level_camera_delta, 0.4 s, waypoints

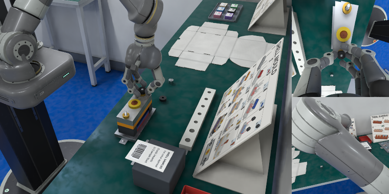R -35 557 765, -7 100 3, -93 -8 36, 21, tips 0 -20 175, 30 8 174, 0 24 178, -30 8 174. Camera 670, -3 61 79, 100 5 0

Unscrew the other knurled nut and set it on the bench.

R497499503499390500486t500510496i500505502m500488496r500505502
